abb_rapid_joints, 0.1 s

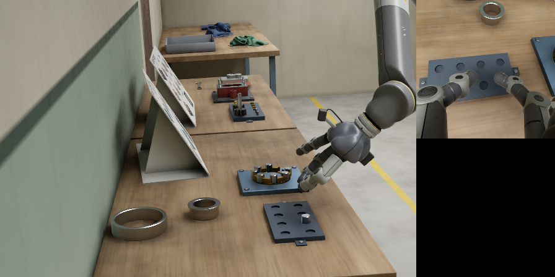R joints -44 45 25 112 100 -65 67, 476 449 95, 73 0 -68, 3 -100 2, 27, tips 0 -26 176, 30 124 157, 0 24 179, -30 122 159. Torso joints 819. Base. Camera 433 1893 612, 18 -95 -27, -98 -17 -6
MoveAbsJ [-44.0,44.5,24.6,112.1,100.2,-64.6,67.1], vmax, fine, tool0;
g_MoveTo 26.7;
Set_thumb [0.0,-25.9,175.8];
Set_index [30.3,124.4,157.2];
Set_middle [0.0,24.1,178.5];
Set_ring [-30.3,122.4,159.1];
Set_torso [818.9];
Set_base [0.0,0.0,0.0];

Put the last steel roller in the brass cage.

MoveAbsJ [-48.7,50.0,23.0,106.2,99.7,-68.0,69.7], vmax, fine, tool0;
g_MoveTo 27.1;
Set_thumb [0.0,-25.9,175.7];
Set_index [30.3,123.9,157.6];
Set_middle [0.0,23.6,178.6];
Set_ring [-30.3,125.0,156.6];
